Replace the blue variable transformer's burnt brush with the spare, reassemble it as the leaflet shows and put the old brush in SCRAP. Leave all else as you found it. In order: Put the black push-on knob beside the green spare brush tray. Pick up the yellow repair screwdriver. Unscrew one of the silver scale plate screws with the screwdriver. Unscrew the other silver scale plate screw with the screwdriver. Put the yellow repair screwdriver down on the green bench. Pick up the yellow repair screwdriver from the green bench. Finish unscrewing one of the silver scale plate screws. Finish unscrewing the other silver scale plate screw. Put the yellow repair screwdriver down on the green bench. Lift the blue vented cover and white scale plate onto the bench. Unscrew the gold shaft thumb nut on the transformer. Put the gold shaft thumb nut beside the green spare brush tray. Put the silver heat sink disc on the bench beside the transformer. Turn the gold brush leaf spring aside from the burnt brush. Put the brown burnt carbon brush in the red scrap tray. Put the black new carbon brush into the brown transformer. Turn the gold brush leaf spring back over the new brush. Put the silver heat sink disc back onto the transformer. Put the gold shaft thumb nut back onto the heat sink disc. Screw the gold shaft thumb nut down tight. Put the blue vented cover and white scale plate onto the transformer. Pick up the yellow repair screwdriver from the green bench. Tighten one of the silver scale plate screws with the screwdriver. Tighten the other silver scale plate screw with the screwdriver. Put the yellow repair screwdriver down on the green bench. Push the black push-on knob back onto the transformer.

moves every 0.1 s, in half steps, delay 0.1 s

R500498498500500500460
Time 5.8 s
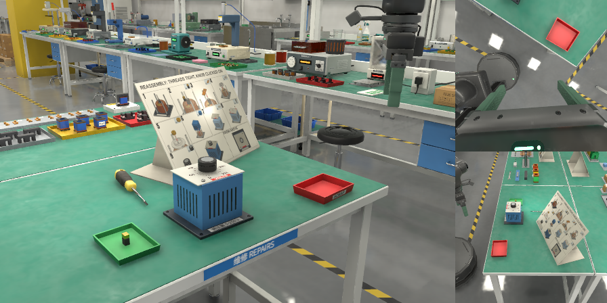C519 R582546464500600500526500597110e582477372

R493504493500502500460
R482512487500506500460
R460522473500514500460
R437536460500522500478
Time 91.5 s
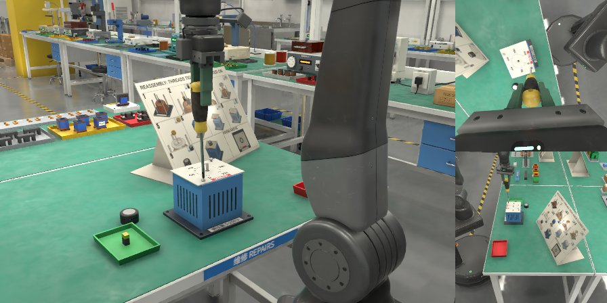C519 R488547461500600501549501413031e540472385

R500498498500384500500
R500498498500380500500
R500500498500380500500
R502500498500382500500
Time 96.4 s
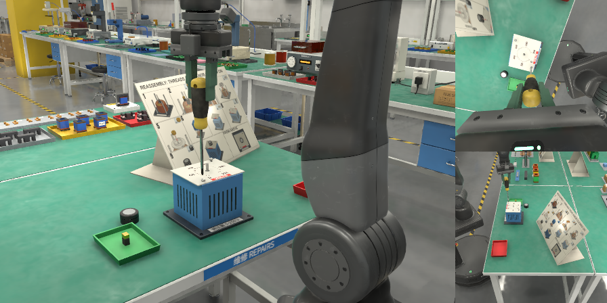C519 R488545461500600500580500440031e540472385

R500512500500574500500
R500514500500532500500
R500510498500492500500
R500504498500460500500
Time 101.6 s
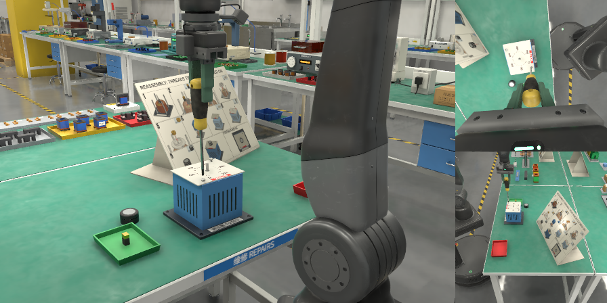C519 R488546461500600500550500413031e540472385

R500510498500510500500
hold
R500506498500500500500
hold
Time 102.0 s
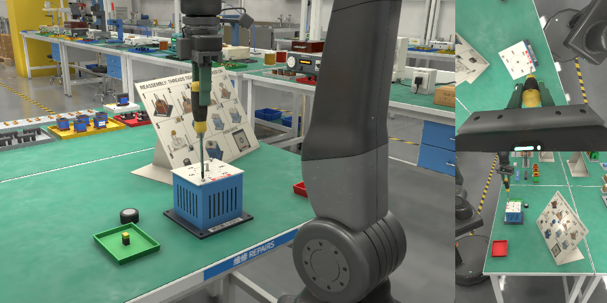C519 R488547461499600501535501406031e540472385

R500506500500496498500
R500506500500480498500
R500504500500458500500
R502504498500424500500
R500504498500394498500
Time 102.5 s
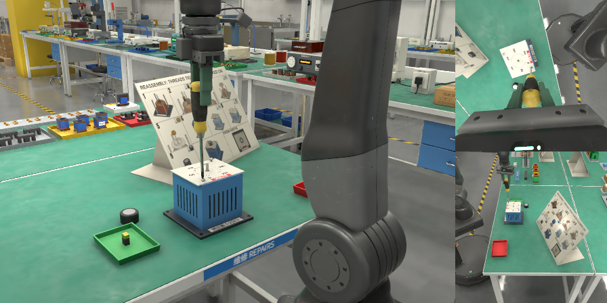C519 R488547461499600500548501413031e540472385

R500504498500380498500
R502504498500378498500
R502504498502378498500
R502506500502378498500
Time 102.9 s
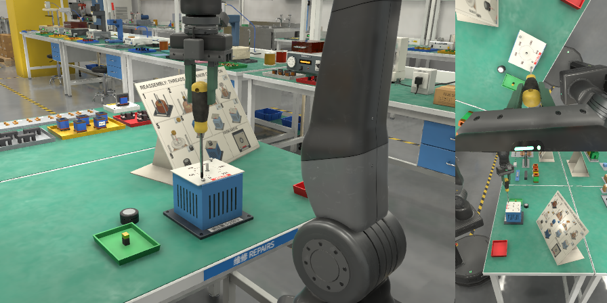C519 R488547460499600500597501476031e540472385

R502506500502378498500
R502506502502378498500
R502506502502378498500
R502506502502378498500
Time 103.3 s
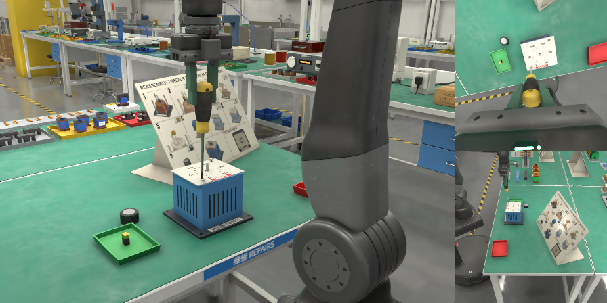C519 R488547460499600499579501561031e540472385

R502506502504378499500
R500506502504378501500
R500504502502378500500
R498502500500380500500
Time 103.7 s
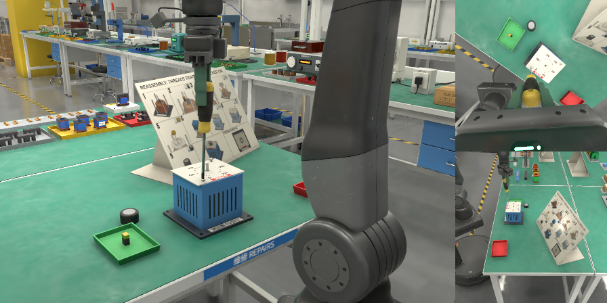C519 R489547461500600500502500600031e540473385

R500502498500380500500
R500502498500380500500
R500502500500380500500
R500502500500380500500
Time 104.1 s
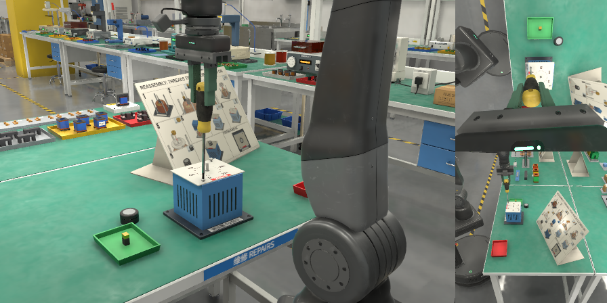C519 R488547461500600500423500564031e540472385

R500500500500380498500
R500500498502386498500
R500500498502412498500
R500498500500442498500
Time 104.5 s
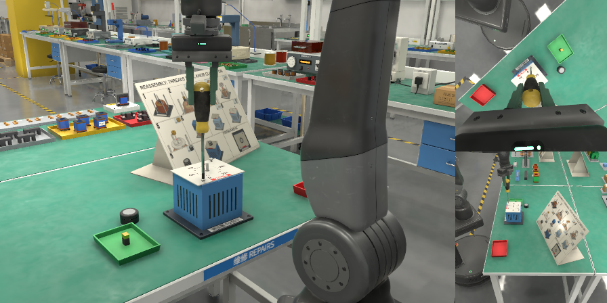C519 R488548461499600500402499481031e539472385

R500492500
R502484500500508500500
R502484498502554500500
R502488498502594500500
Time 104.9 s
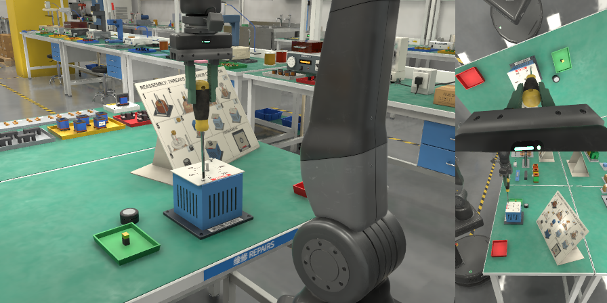C519 R488546461500600500408500461031e539473385

R500492498500612500500
R500496498500614500500
R500500498500614500500
R500500498500614500500
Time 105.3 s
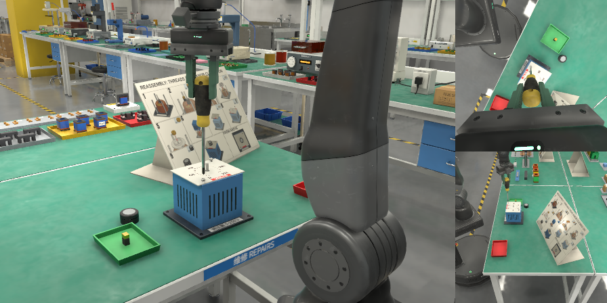C519 R488545461500600500406500535031e540472385

R500498498500614500500
R500498498500614500500
R500500498500614502500
R500500498500616502500
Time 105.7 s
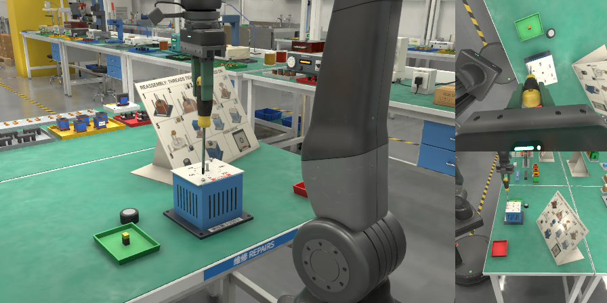C519 R488545461500600501465500594031e540472385

R500498498500616500500
R500498498498614500500
R500500498500614500500
R500500498500614500500
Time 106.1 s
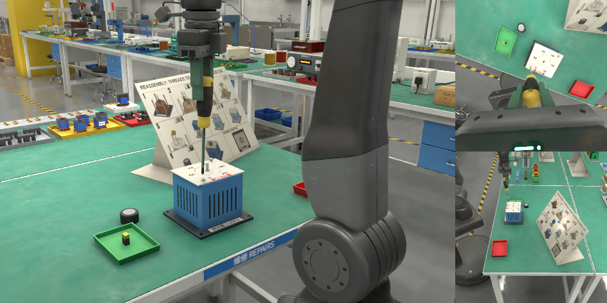C519 R488545461500600500548500588031e540472385

R498498498500614502500
R498498498500614502500
R500498498500616500500
R500500500500616500500
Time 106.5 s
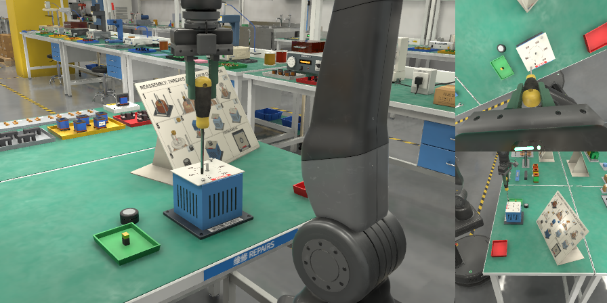C519 R488545460500600500598500521031e540472385

R498500500500614500500
R498500500500614500500
R500502500500614500500
R500506500500608502500
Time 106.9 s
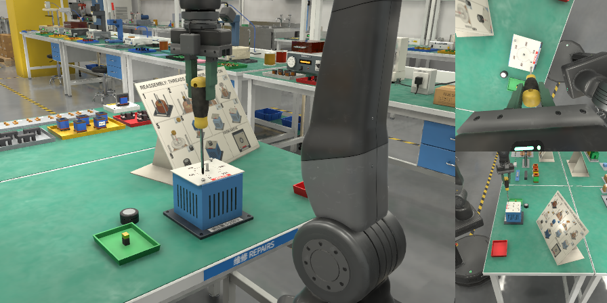C519 R488545461500600500580500440031e540472385

R500512498500574502500
R500514498500532500500
R500510498500492500500
R500504498500460500500
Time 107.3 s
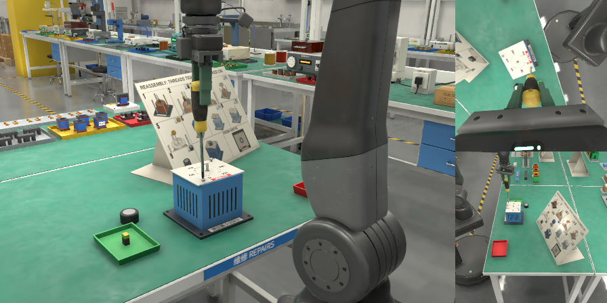C519 R488547461500600500537500407031e539472385

R500504498500424500500
R500504498502394498500
R500504498502382498500
R502504500500378498500
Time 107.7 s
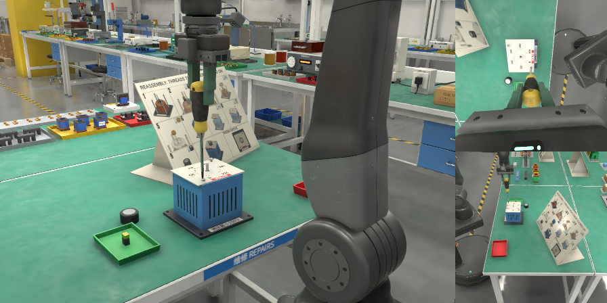C519 R488547460500600500577500437031e540472385

R502504500500378498500
R502504500502378500500
R502504500502378498500
R502504500502378498500
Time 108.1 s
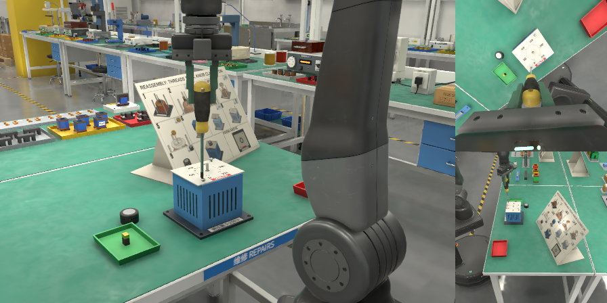C519 R488547460499600500598501520031e540472385

R502504502502378498500
R502504502502378498500
R500504502502378498500
R500504502502378500500
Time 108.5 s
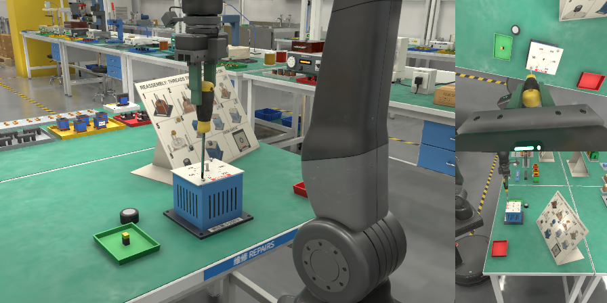C519 R488547460499600499546501589031e540472385

R500504502502378500500
R500504502504378501500
R500504500504378501500
R498506502502378500500
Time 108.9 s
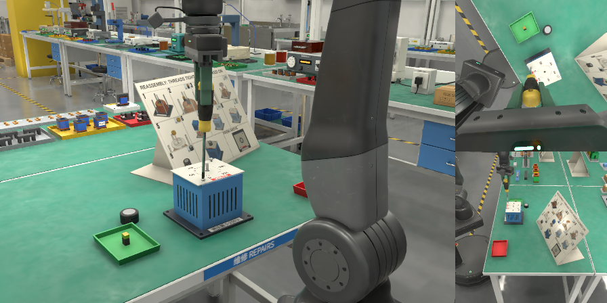C519 R489547461500600499459501591031e539472385

R498502500500378500500
R500502500500380498500
R500502498502380500500
R500502498502384500500
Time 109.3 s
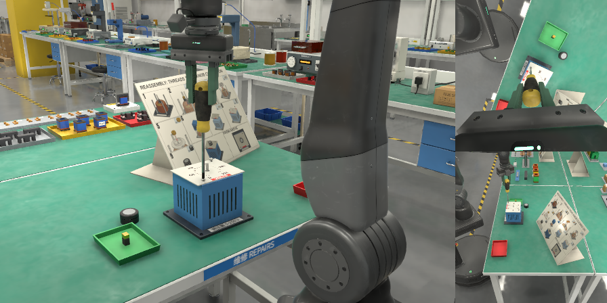C519 R488547461500600500403500525031e539472386

R500502500500410498500
R500502500500440498500
R500500500500470498500
R502500500502490498500
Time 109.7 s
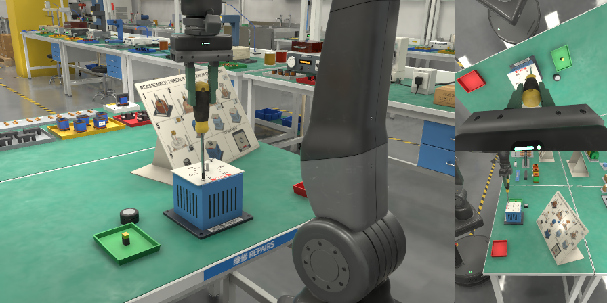C519 R488547461499600500409499459031e539473386

hold
hold
R500494500502506498500
R500490500502518498500
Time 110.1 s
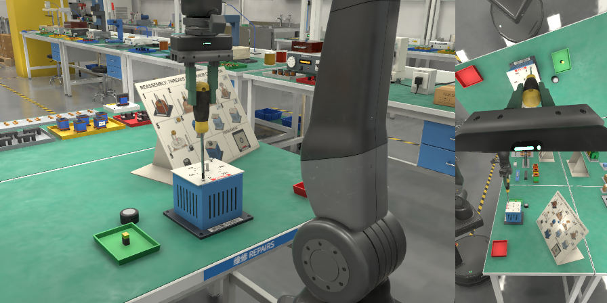C519 R488548461499600500411499455031e539473386

R502488498502554498500
R502488498500594500500
R500492498500612502500
R500498498500614502500
